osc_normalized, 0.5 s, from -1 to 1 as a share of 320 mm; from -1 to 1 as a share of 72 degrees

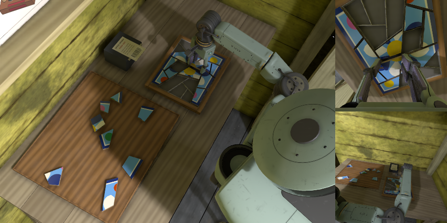R 643 -317 59, 0 0 -100, 99 -12 0, 52. Base. Camera 172 477 1267, 29 -39 -87, -70 -71 9

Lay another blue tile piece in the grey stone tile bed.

[0.000, -0.004, -0.017, 0.000, 0.000, 0.000, 0.22, 0.000, 0.000, 0.000]
